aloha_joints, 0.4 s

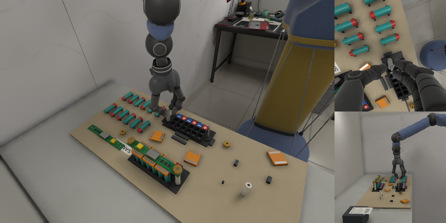R joints 111 59 -130 94 -70 12 -25, 722 -556 89, -7 2 -100, -84 53 7, 16, tips 0 -20 176, 15 19 178, -15 17 177. Torso joints 712. Base. Camera 1147 -312 529, -64 -37 -67, -46 88 -5
[1.938, 1.033, -2.272, 1.645, -1.228, 0.206, -0.440, 0.10, 0.000, -0.020, 0.176, 0.015, 0.019, 0.178, -0.015, 0.017, 0.177, 0.712, 0.000, 0.000, 0.000]

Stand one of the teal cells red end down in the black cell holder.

[1.980, 1.042, -2.254, 1.659, -1.281, 0.222, -0.443, 0.11, 0.000, -0.020, 0.176, 0.015, 0.019, 0.178, -0.015, 0.019, 0.178, 0.712, 0.000, 0.000, 0.000]
